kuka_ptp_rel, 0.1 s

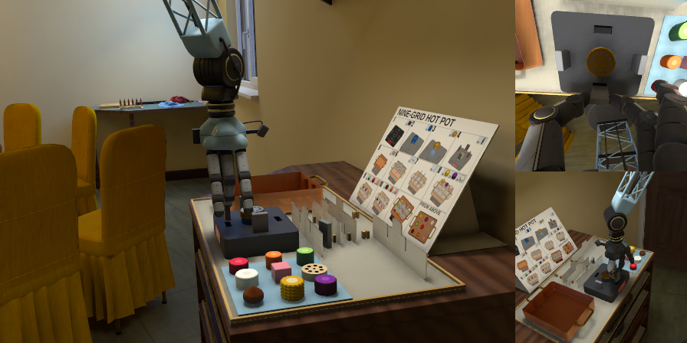R joints 19 40 24 116 -32 30 131, 640 9 123, 0 0 -100, -22 -98 0, 28, tips 0 -30 175, 30 99 175, 0 22 177, -30 99 175. Torso joints 586. Camera 254 -1009 424, 40 89 -23, 90 -42 -4

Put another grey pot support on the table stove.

PTP_REL {A1 -0.02, A2 -0.06, A3 -0.01, A4 0.06, A5 0.00, A6 -0.03, A7 0.03}
GRIP(13.4)
